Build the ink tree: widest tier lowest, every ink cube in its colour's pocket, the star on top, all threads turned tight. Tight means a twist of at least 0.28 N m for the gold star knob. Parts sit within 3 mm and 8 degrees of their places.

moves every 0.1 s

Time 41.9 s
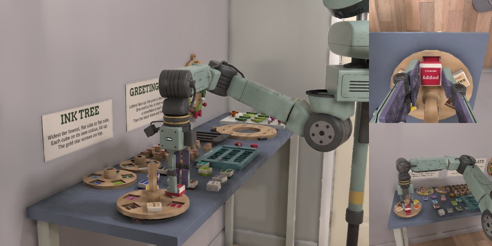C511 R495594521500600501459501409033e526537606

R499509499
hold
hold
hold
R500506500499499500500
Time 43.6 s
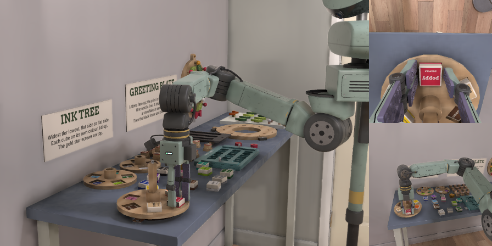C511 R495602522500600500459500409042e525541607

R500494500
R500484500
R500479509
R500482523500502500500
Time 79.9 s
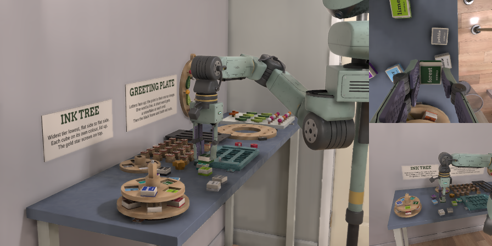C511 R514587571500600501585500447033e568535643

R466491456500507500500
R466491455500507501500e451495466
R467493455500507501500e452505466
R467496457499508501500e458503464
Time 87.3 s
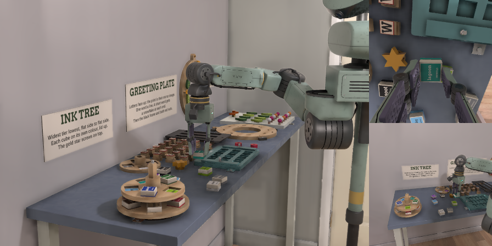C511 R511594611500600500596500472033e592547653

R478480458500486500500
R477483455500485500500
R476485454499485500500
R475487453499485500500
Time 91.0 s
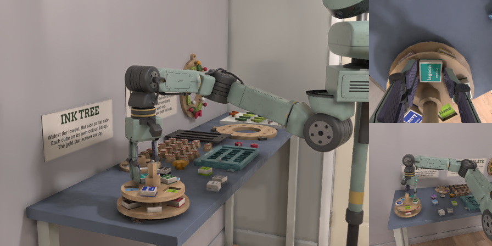C511 R473592539500600500587500550042e527544611

R504484506
R513485520500496501500
R522492534500492500500
R528496544500490500500
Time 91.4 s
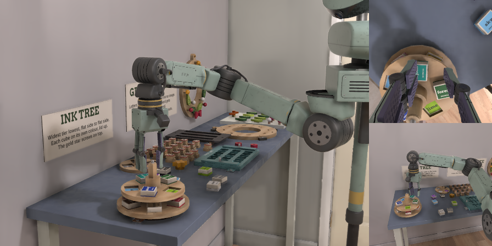C511 R478587547499600500584501554042e532542618

R530499546500488499500
R531501547500487499500
R530502547500488499500
R530503547500488500500e544501533
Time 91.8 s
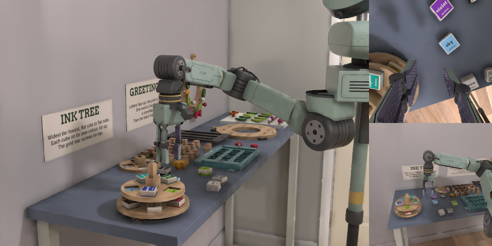C511 R491587566499600499573501568042e547545635

R531504547500487499500e550495531
R531504547501488499500
R530505547501488499500e551501524
R530506547500488499500e555500521
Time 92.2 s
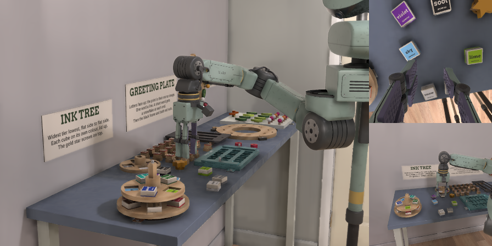C511 R504589586499600500560501580042e569545647

R530506545500488499500e551506517
R527509541500490499500e547508514
R521512533501493500500e540499507
R512514519501496500500e526496503
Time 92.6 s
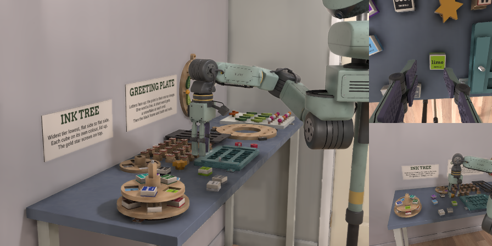C511 R515592603499600500548501588042e589546652

R504514506
R500510501
hold
hold
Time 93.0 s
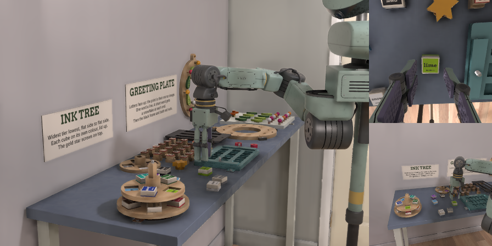C511 R516596604500600500546500589042e592547653

hold
R501507499
R503514498
R503519498
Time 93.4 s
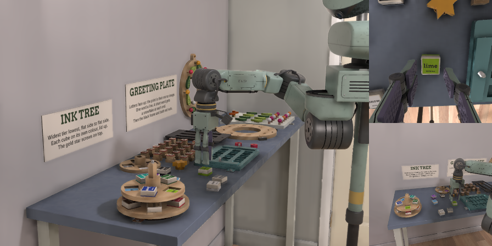C511 R517600604500600500546500589042e592548653

R502520499
R501517500
R500512500
R500506500
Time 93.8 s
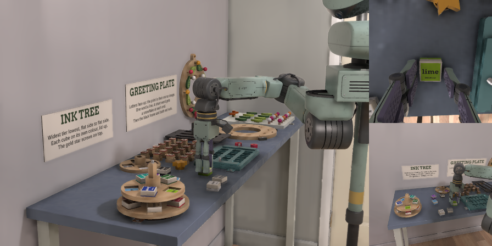C511 R517607604500600500547500588042e592552654

hold
hold
hold
R500500500500500500476
hold
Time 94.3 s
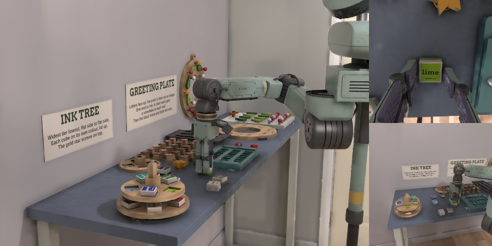C511 R517607604500600500547500588039e592552654

hold
hold
hold
hold
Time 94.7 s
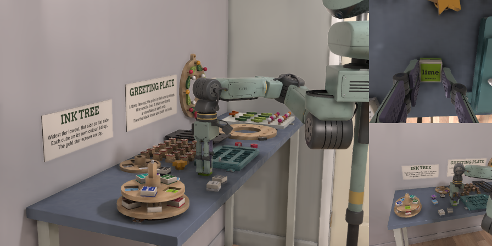C511 R517607604500600500547500588034e592552654

hold
hold
R500494500
R500483500
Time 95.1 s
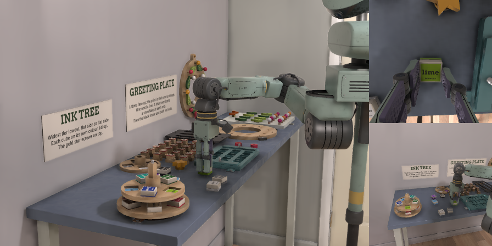C511 R517605604500600500547500589033e592552654

R498474494
R495471482
R490473468
R487476457500499499500
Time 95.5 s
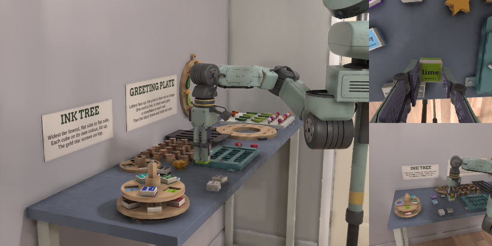C511 R514593595500600500546500589033e586545651

R485479451
R484482448500499500500e457477479
R484485447e458478476
R484486447499499500500e457484474
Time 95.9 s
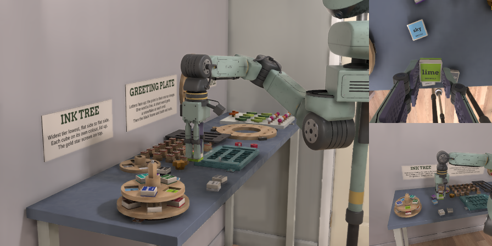C511 R508586573500600501545499589033e568535643

R484488446499498500500e451499473
R484490446e451502470
R484491446
R484492447500499501500
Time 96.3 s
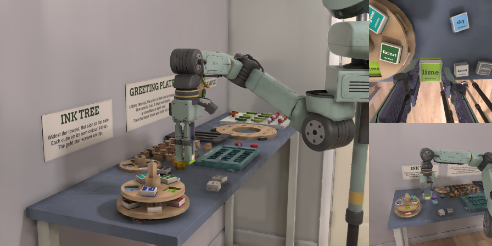C511 R501582550501600501544499590033e548533629

R484494447e458505461
R483496445499499501500e458509458
R485502449499499500500
R487507455
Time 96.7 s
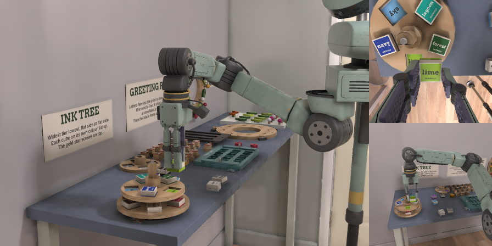C511 R494581528501600501542499591033e531534612

R491512469499499501500
R495515484
R498512497
R500506501
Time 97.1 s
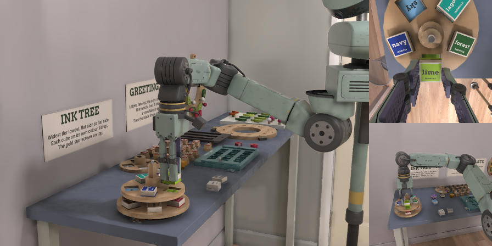C511 R492586522500600500542500591033e527536605

hold
R500500500
hold
R500503500
R500509500501500500500
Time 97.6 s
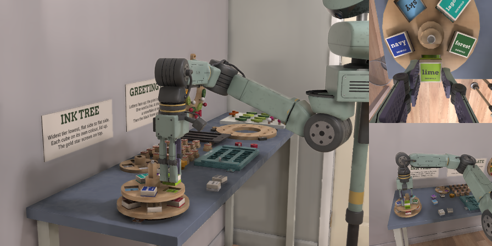C511 R492587522500600500542500591033e527536605

R500513500
R500512500
R501509500
R501507500
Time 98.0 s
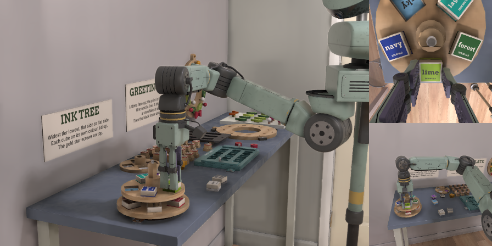C511 R493592522500600500542500591033e526538606

R500505500
hold
hold
hold
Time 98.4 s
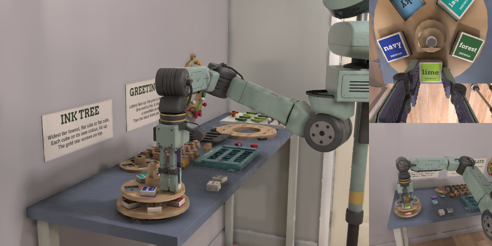C511 R492592522500600500542500591033e526539606

R500501500500500500510
R500501500500500500508
hold
hold
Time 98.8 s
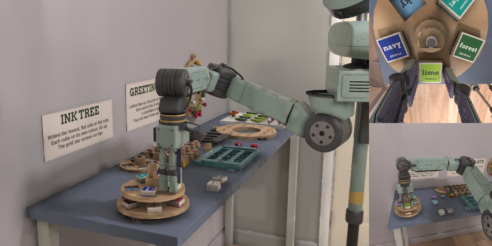C511 R492593522500600500542500591042e526539606

R500499500
R501493501
R503483501
R507479512500498500500
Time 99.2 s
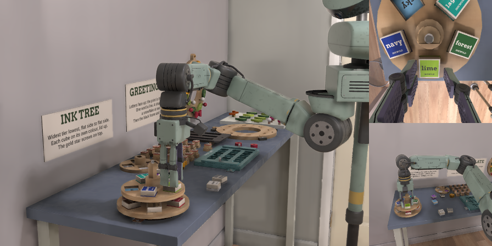C511 R493588523500600500541500591042e526537606

R511481528500495500500
R509489543500493500500
R504497552500492500500
R499504557500491499500
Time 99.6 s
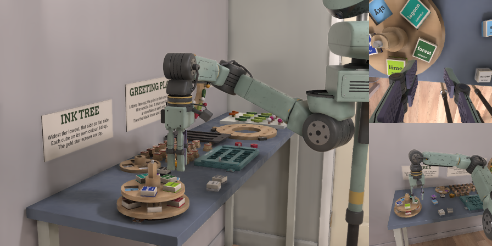C511 R496584541499600500532500595042e535538619

R495508557500491499500
R493511556500491499500
R492513556501491500500
R491515553501492500500
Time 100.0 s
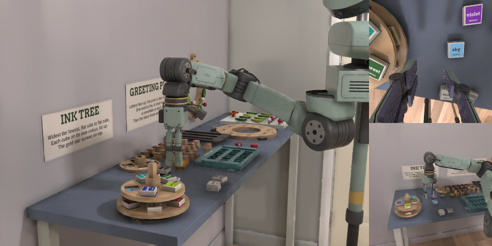C511 R493589565500600500519500598042e546546634

R492516546501493500500e526502520
R494516532501495500500e521492512
R497514518e513495507
R498511507
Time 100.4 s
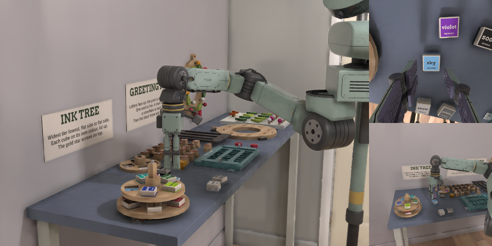C511 R491596577500600500513500599042e555546640

R499505502500500500500
hold
hold
R499507500
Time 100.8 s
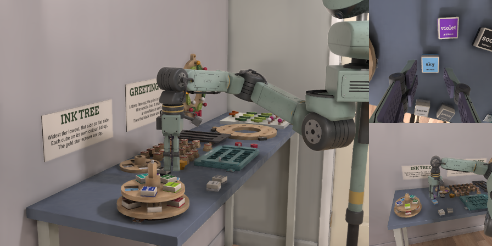C511 R491596577500600500513500599042e555547640

R499515500
R499521499
R499521499
R500517500
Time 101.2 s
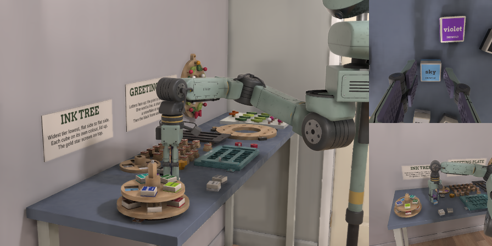C511 R491605577500600500513500599042e554551641

R500511500
R500505501
R500502500
hold
hold
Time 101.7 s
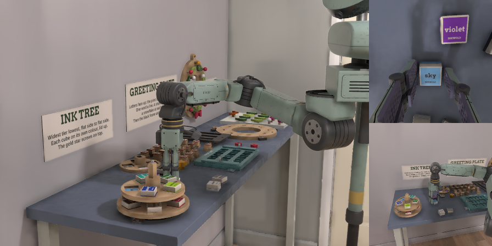C511 R491607577500600500513500599042e554552641

R500500500500500500476
hold
hold
hold
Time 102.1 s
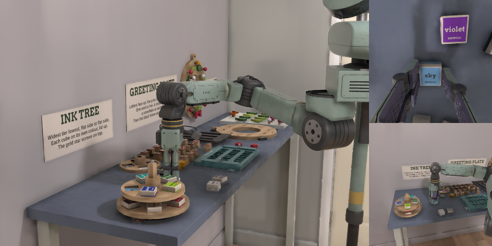C511 R491607577500600500513500599034e554552641

hold
hold
hold
hold
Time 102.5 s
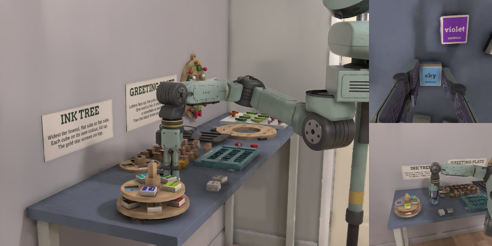C511 R491607577500600500513500599034e554552641

R500495500
R500485500
R497477496500499500500
R492473488500498500500
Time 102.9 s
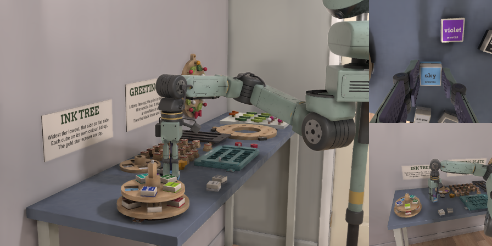C511 R490600576500600500512500599033e554550640

R485473479500496500500
R479472470500494500500
R476472464500493500500
R476474462500492500500
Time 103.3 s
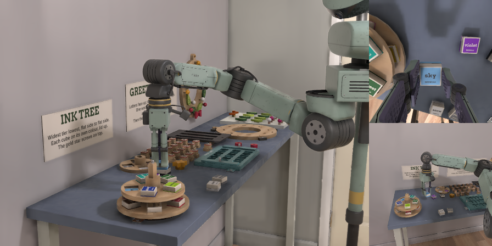C511 R481588563501600500504500600033e543544631

R475476460500492501500
R475478460500492501500
R476481459500493501500
R476482457500492500500
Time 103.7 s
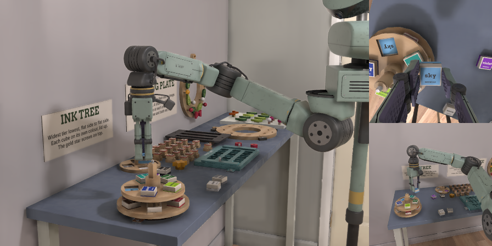C511 R471579546501600500493500600033e531539614

R479489456500492501500
R481496454500492501500
R488507460500494501500
R497519470500495501500
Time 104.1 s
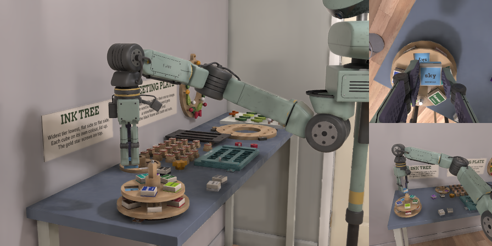C511 R464579528501600500482500598033e521539596

R503523483
R504520493499498500500
R502512498
R500506500
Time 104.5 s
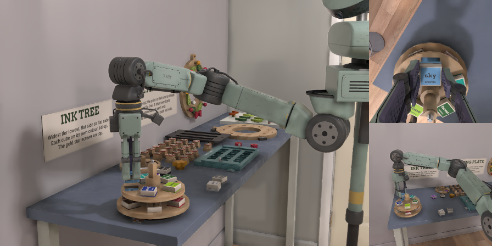C511 R466586525500600500480500598033e520542596

hold
hold
hold
R500506500
R500512500
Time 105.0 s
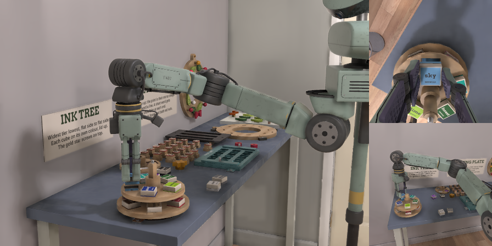C511 R466588525500600500480500598033e520543596

R500513500501500500500
R500510500
R500507500
R500506500
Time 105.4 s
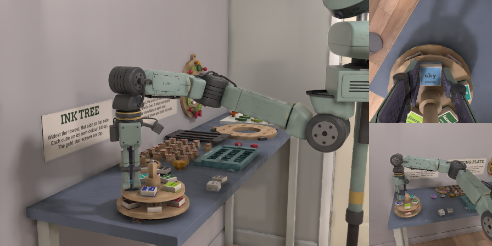C511 R465592525500600501480499598033e519545596

R500504500
hold
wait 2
R500500500500500500510
R500500500500500500508
